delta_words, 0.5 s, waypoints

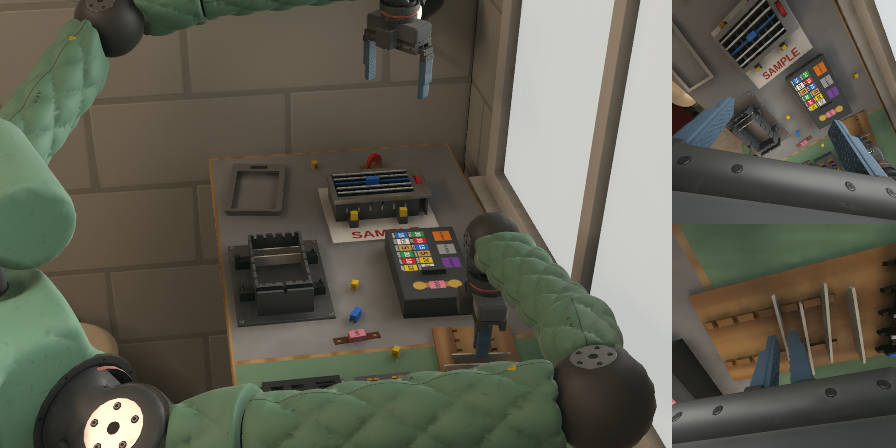R 248 1085 1337, 0 100 0, 5 0 -100, 12. L 114 786 1716, 0 100 0, 75 0 -66, 110. Base. Camera 1127, 0 54 84, 100 -1 0

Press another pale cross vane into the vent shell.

R down 10 cw 1 close 12 L right 0 B500500500
